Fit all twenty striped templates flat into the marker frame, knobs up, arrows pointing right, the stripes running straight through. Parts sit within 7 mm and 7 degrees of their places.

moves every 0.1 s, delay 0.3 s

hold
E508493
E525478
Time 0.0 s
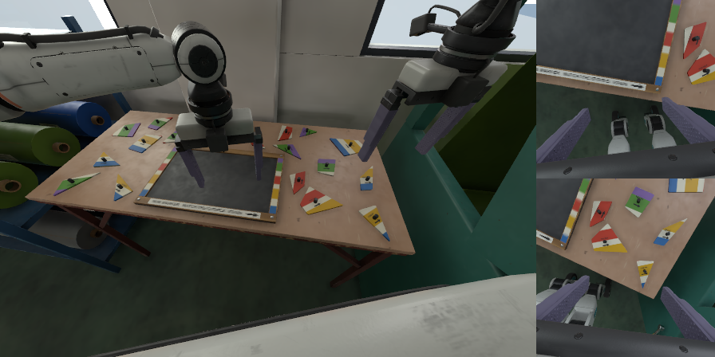C550 R567569323500600500599500517128e613489266 L475589321500600500599500517128e409522286 E491550

E539466
E538467
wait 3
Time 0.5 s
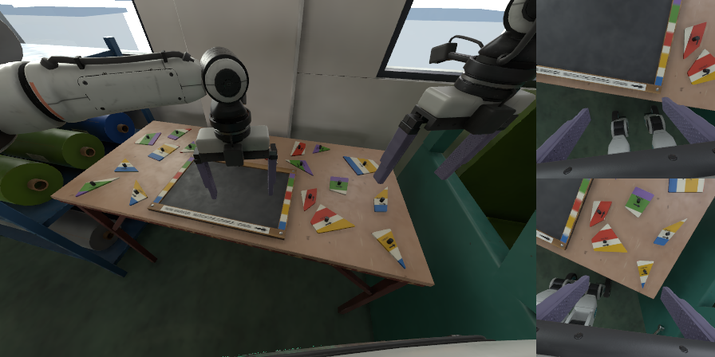C544 R578571313500600500600500504128e617491250 L487591322500600500600500504128e417524295 E498544

hold
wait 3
B500500503
B500500511
B500500522
L499500500 B500500534
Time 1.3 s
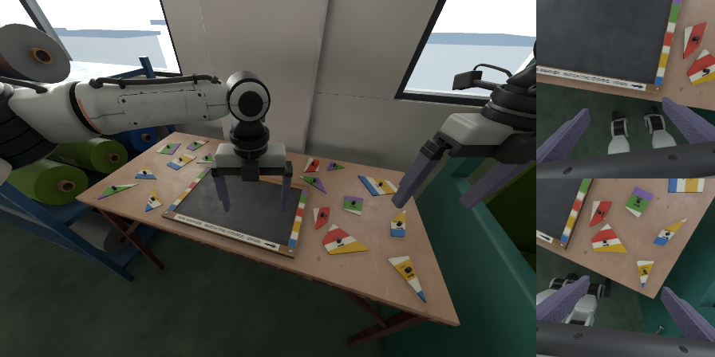C542 R581572310500600500600500500128e617492245 L491591322500600500600500500128e419525298 E500542

R499500501 B500500545
L499500500 B500500554
B500500561
R499500500 L499500500 B500500568
B500500573
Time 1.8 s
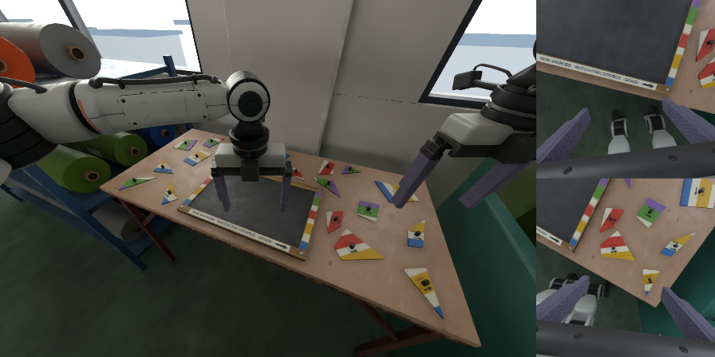C542 R581572310500600500600500500128e617492245 L491591322500600500600500500128e419525298 E500542

B500500576
B500500576
B500500575
B500500572
B500500568
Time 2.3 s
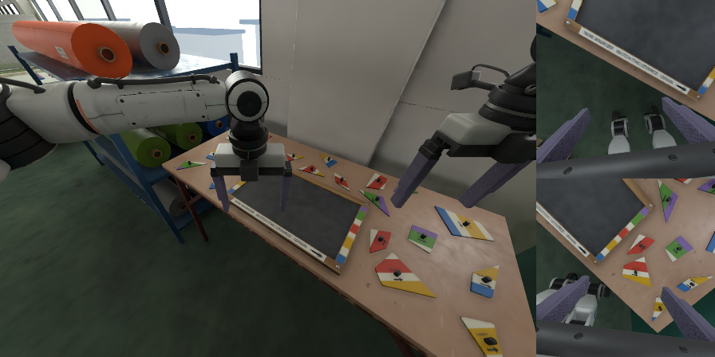C542 R581572310500600500600500500128e616492249 L490591322500600500600500500128e417525296 E500542

B500500561
B500500553
B500500544
L501500500 B500500534
R501500500 B500500523
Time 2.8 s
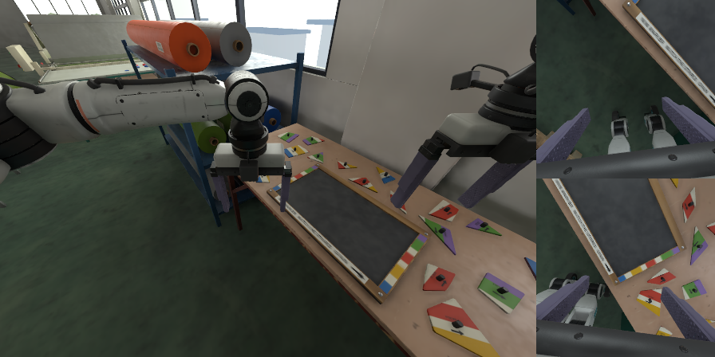C542 R581572310500600500600500500128e617492248 L490591322500600500600500500128e417525297 E500542

B500500511
R501500499 L501500500 B504500502
R501500499 B513500499
B526500500
B538500501
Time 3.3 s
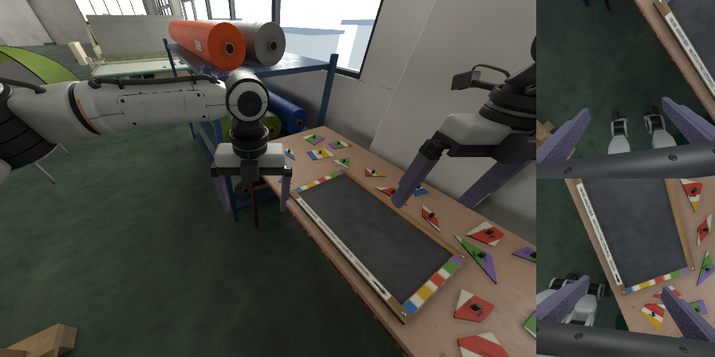C542 R581572310500600500600500500128e618492246 L491591322500600500600500500128e419525299 E500542

B548500501
B555500500
B560500500
B563500501
B563500501
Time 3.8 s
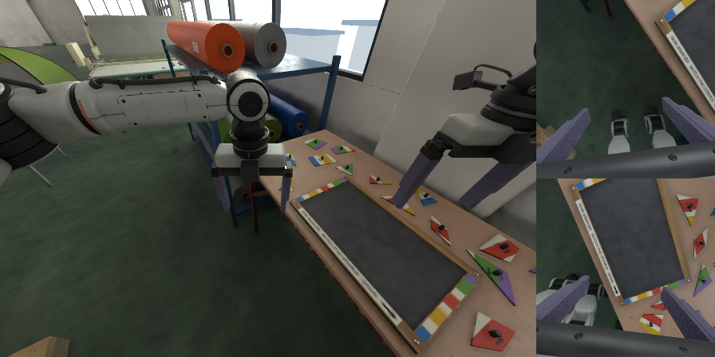C542 R581572310500600500600500500128e618492248 L491591322500600500600500500128e419525302 E500542

B561500501
B556500501
B550500500
B541500500
B531500500
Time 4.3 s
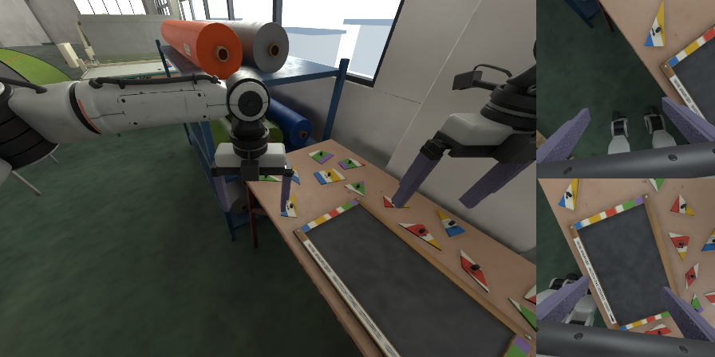C542 R581572309500600500600500500128e617492248 L491591322500600500600500500128e419525301 E500542

B519500500
B508500500
B502500496
B501500487
B503500477
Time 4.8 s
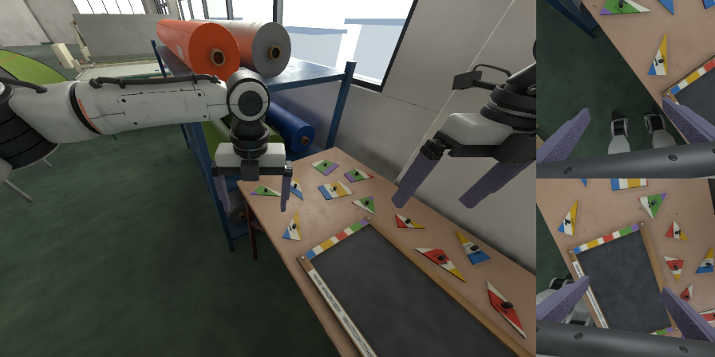C542 R581572309500600500600500500128e617492245 L491592322500600500600500500128e419525298 E500542

L501500501 B506500469
R501500500 L501500500 B508500461
L501500500 B509500452
R501500499 B510499445
B512499439
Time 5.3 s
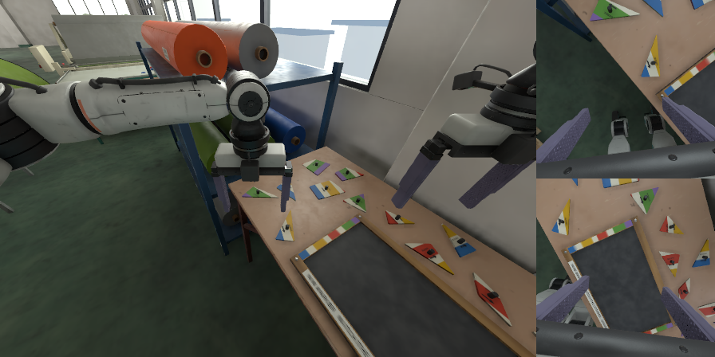C542 R581572310500600500600500500128e618492243 L491591322500600500600500500128e421525300 E500542

B513499433
B513500428
L501500500 B513499425
B514499422
B514499420
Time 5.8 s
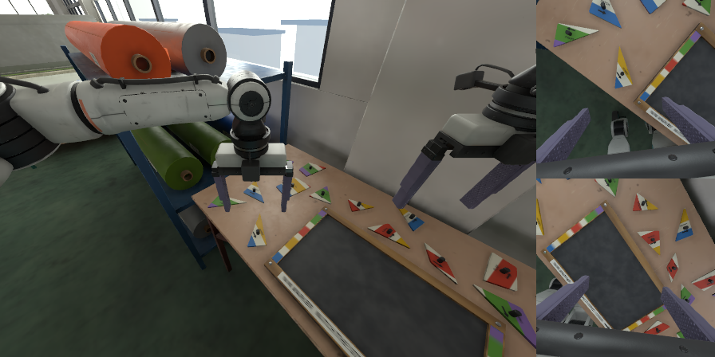C542 R581572309500600500600500500128e619492242 L491591322500600500600500500128e422525301 E500542

B514499419
R500500499 B514499420
B514499422
B514499425
B513499428
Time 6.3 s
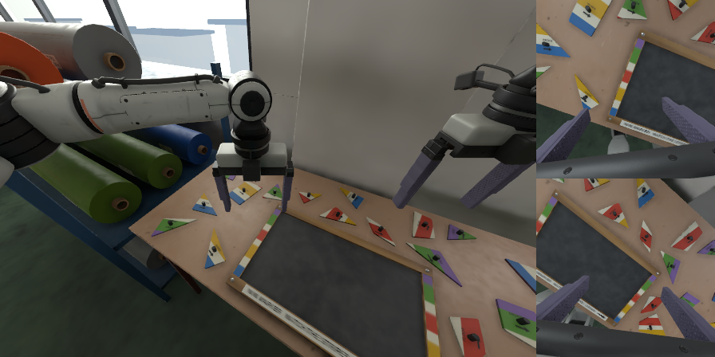C542 R581572309500600500600500500128e619492241 L491591322500600500600500500128e423525302 E500542

B512499433
B511499438
B510500445
L499500500 B508500452
R499499501 B507500460
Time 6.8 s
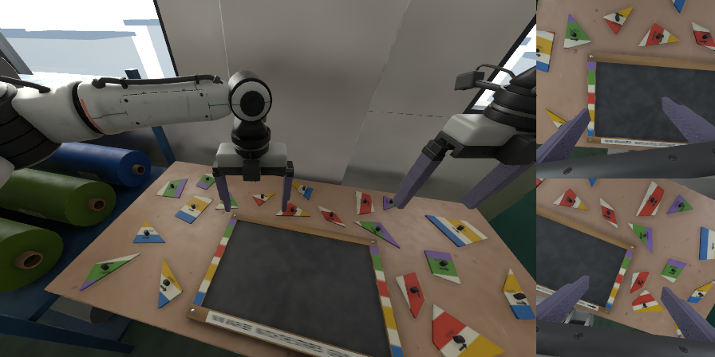C542 R581572309500600500600500500128e619492242 L491591322500600500600500500128e422525301 E500542

B506500468
B504500477
L499500500 B502500486
R499500500
hold
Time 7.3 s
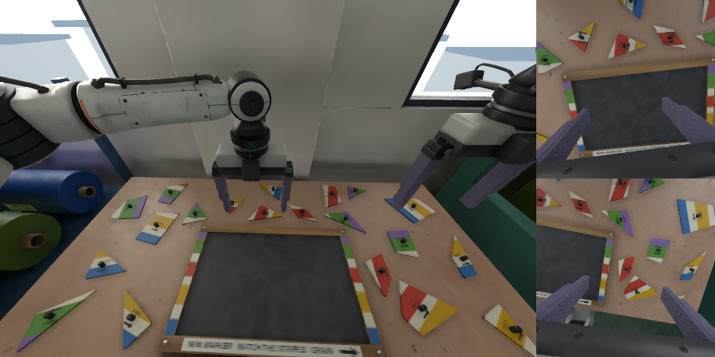C542 R581572309500600500600500500128e618492245 L491591322500600500600500500128e420525298 E500542

hold
hold
hold
L490500497500500500460
L479500493500500500460
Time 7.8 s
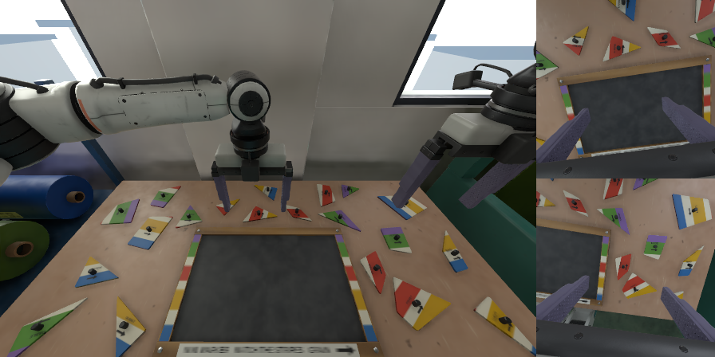C542 R581572310500600500600500500128e618492245 L491591322500600500600500500128e420525298 E500542

L467499489500500500460
L458499487
L453499485
L451499484499500500460e457501475
L449499484499500501460e456500470
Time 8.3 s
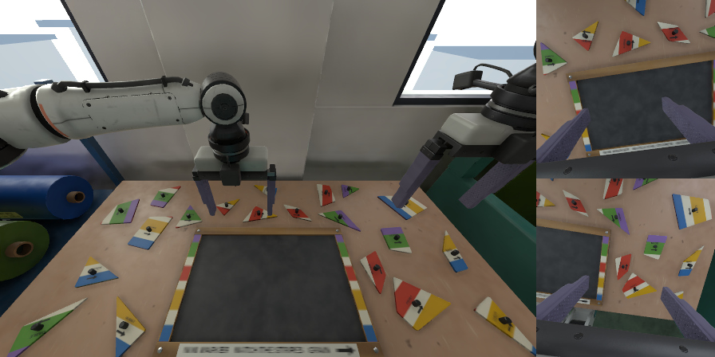C542 R581572310500600500600500500128e618492245 L477591318500600501600500500113e406526293 E500542

L449499483499500501460
L450499483499500501478
L450500484
L449500484
L449499483
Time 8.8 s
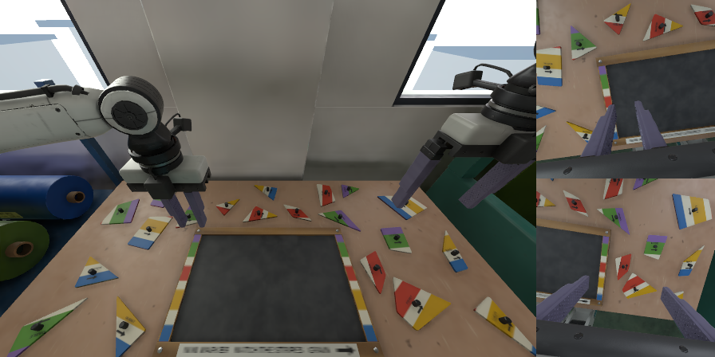C542 R581572310500600500600500500128e618492245 L450591309501600501600499500031e382528276 E500542

L450499483
L450499484
L450499484
L450499484
L449500484
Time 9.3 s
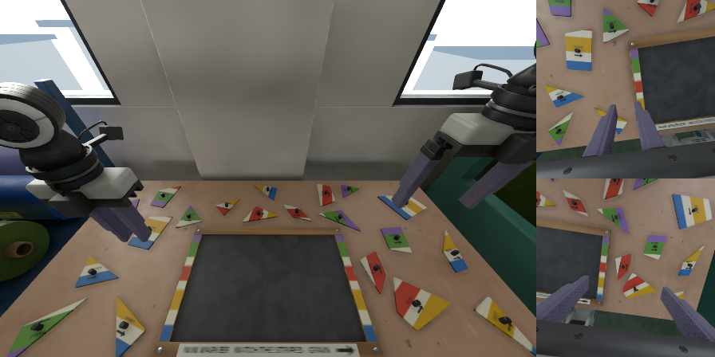C542 R581572310500600500600500500128e618492245 L422590300501600500600499500031e366534250 E500542

L450500484
L453499485
L457499486
L465499489
L476500492e501506485
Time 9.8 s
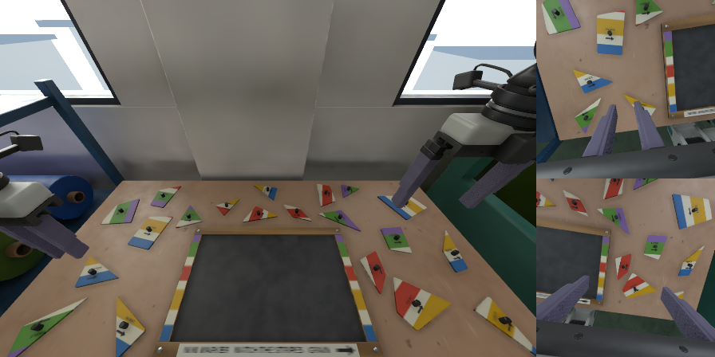C542 R581572310500600500600500500128e618492245 L395590291501600500600499500031e361539225 E500542

L488500496e501505493
Le501502499
hold
hold
hold
